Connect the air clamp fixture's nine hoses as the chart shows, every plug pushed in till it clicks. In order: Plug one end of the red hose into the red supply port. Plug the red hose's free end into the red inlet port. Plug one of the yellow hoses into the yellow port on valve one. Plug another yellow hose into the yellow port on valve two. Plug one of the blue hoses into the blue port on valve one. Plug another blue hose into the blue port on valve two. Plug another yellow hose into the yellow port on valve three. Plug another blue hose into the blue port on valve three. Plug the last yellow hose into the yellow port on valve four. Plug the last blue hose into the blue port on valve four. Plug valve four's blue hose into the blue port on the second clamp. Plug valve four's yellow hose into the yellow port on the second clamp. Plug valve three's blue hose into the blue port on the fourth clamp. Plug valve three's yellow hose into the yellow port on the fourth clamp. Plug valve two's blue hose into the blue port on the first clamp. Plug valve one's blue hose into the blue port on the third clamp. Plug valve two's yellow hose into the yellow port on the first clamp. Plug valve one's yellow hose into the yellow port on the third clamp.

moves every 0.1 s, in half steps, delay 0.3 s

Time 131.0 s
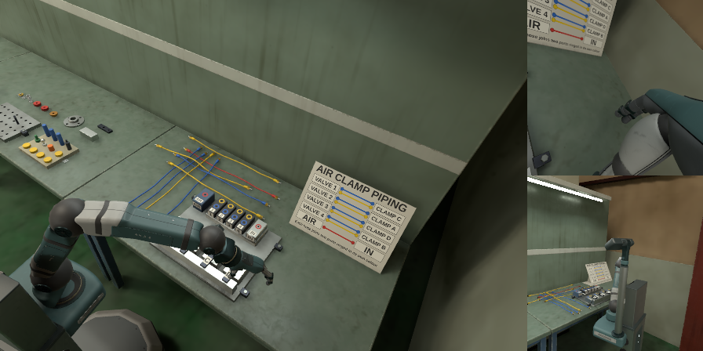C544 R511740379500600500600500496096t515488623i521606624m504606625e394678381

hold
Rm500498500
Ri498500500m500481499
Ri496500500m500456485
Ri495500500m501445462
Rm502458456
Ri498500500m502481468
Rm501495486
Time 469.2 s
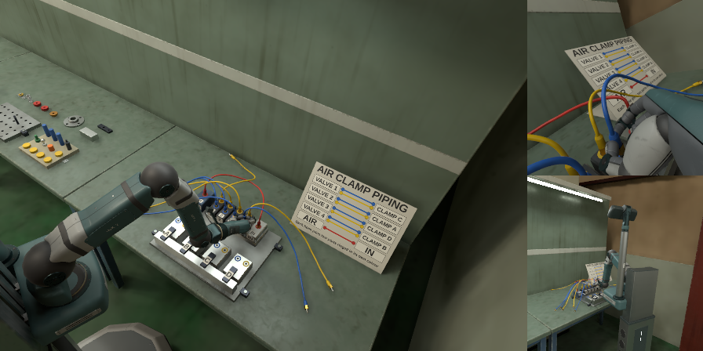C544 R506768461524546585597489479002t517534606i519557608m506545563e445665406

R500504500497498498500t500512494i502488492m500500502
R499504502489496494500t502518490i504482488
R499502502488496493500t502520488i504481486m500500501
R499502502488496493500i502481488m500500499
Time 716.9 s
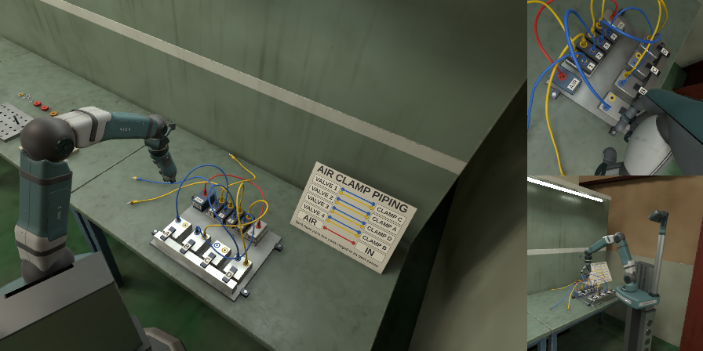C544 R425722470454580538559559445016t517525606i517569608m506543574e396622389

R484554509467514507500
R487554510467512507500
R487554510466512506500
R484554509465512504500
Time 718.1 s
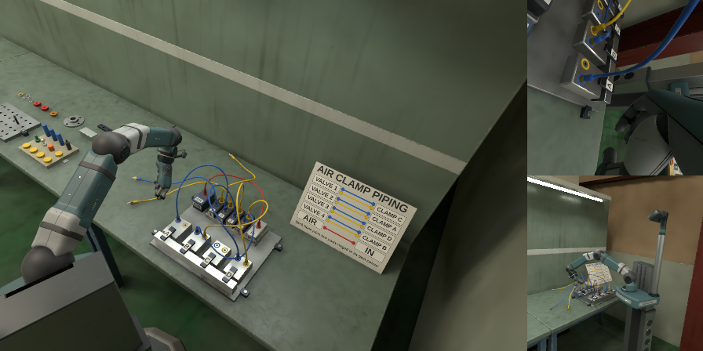C544 R415756474450586488532505405016t517525606i517569608m506543574e405663432

R500500500500500500500
hold
B501500500
B507500500
B518500500
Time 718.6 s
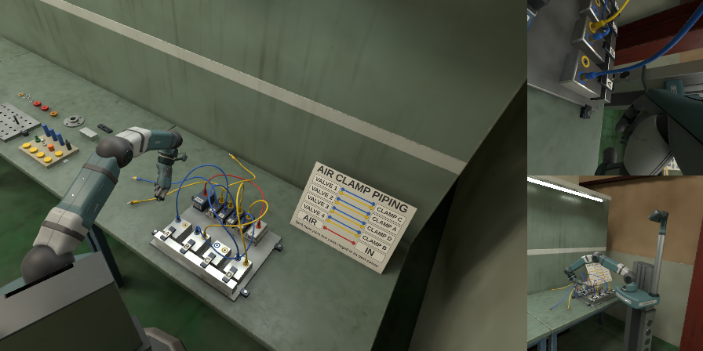C544 R414759475450585484531500405016t517525606i517569608m506543574e406669435

B531500500
B542500500
B551500500
B558500499
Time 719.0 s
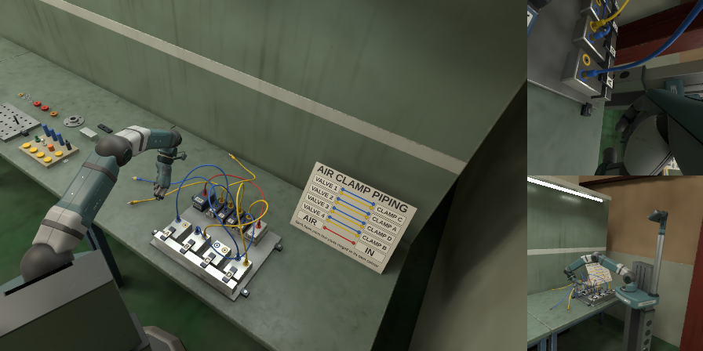C544 R413758477450585484530501405016t517525606i517569608m506543574e403669438

B562500499
R498502501 B563500500
B560500500
B555500499
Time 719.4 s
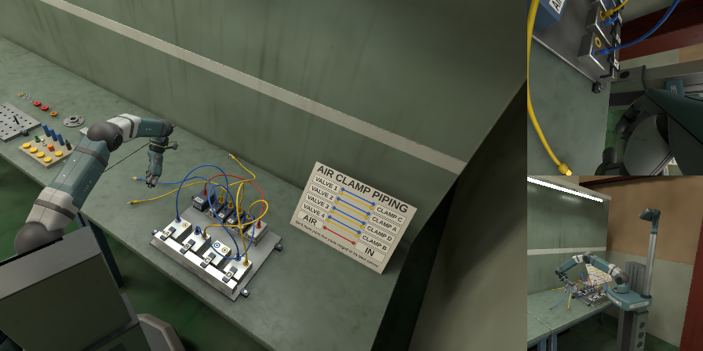C544 R400759494450585484530500405016t517525606i517569608m506543574e391669455

B548500499
B538500500
B526500500
B513500500
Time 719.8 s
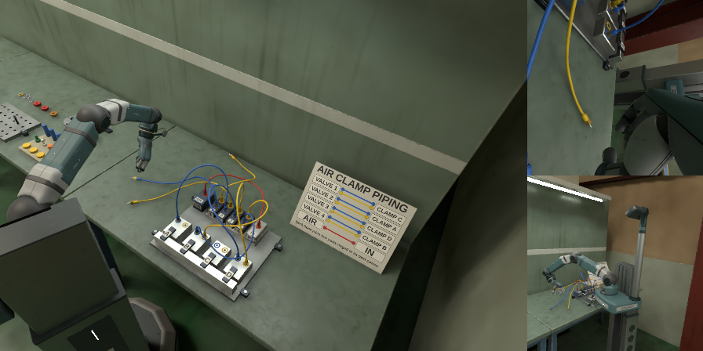C544 R384759516450585484530500405016t517525606i517569608m506543574e375669476

hold
hold
hold
hold
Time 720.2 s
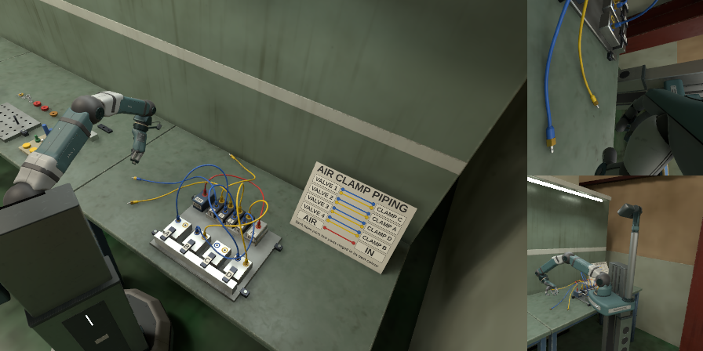C544 R376759526450585484530500405016t517525606i517569608m506543574e368669486

hold
hold
R500518500
R500538500
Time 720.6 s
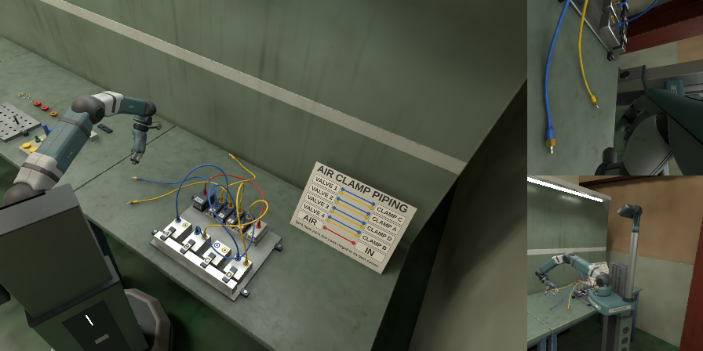C544 R377759525450585484530500405016t517525606i517569608m506543574e368669486

R501558497
R501568497
R501570497500500500500
R501564497
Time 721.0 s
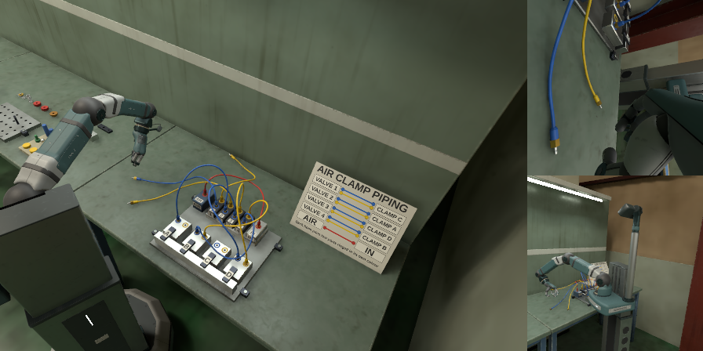C544 R377763525450585484530500405016t517525606i517569608m506543574e368671486

R502550499
R500534500
R500518500
hold
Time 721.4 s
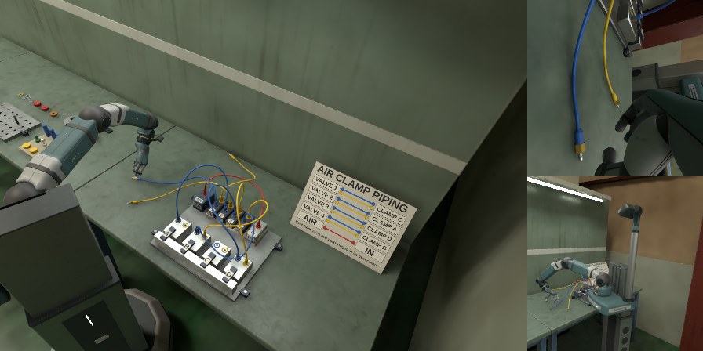C544 R377778525449585484530500405016t517525606i517569608m506543574e369681489

hold
hold
R500522500
R499542498
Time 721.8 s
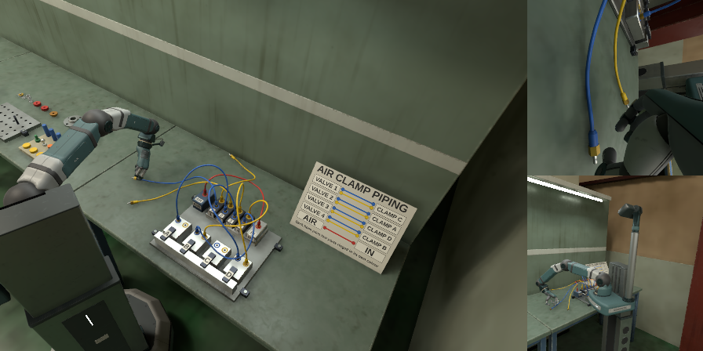C544 R377782525449585484530500405016t517525606i517569608m506543574e370685490

R499542498
R500532500
R500518500
hold
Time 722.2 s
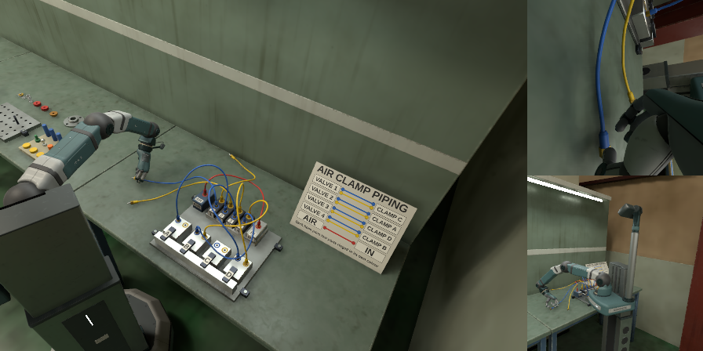C544 R377788525449585484530500405016t517525606i517569608m506543574e370688490

hold
hold
Rt501505500i501495500
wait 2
Ri500496501
Ri500496501
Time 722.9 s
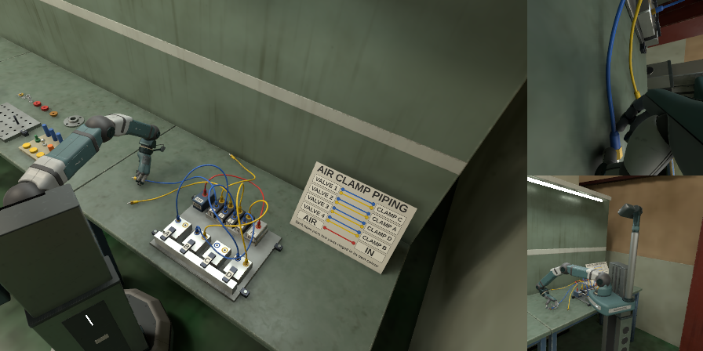C544 R377791525450585484530500405015t517526606i517568607m506543574e370692491

Rt500501500i500496501
Rt500503500i501495500
Ri501495500
Rt500504500i501495500
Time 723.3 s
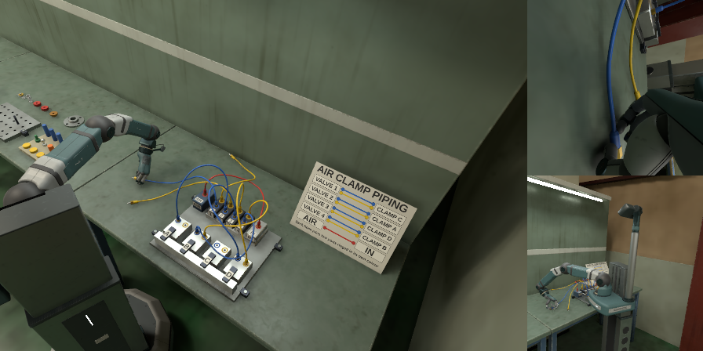C544 R377791525450585484530500405008t518530606i518563608m506543574e370692491

Rt500500499i500499500
Rt500503498i500498498m500500498
Rt501505497i501496497m501500497
Rt501506497
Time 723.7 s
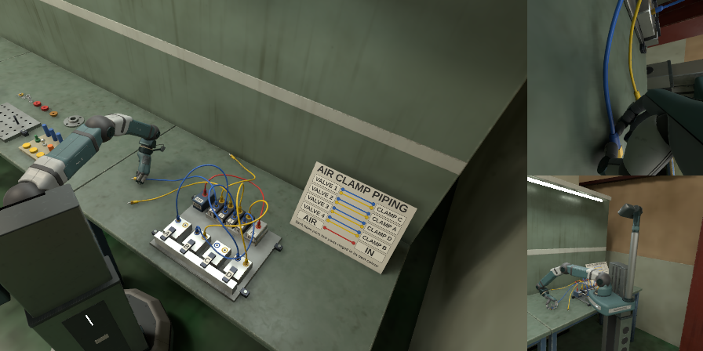C544 R377791525450585484530500405004t517532607i519559608m506543574e370692491

Rt501506498i501495499m500500497
Rm500500497
Rm500500497
Rm500500497
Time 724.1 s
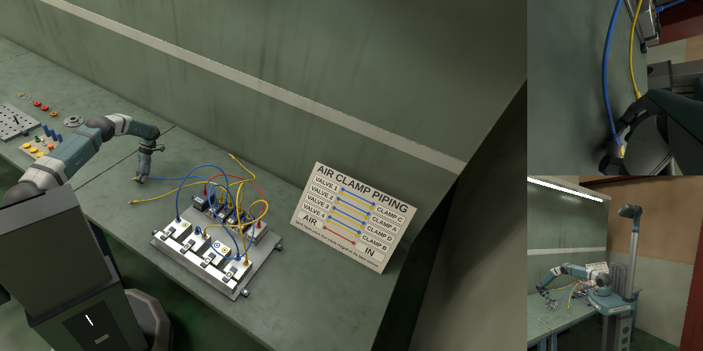C544 R377791525450585484530500405002t517534605i519558606m507543571e370692491

R500498500t502508496i501493497m500500497
R500478500t502514492i502487493
R502454499t503517490i503485491m500501498
R505432497505500501500t502513493i502489494m500501498
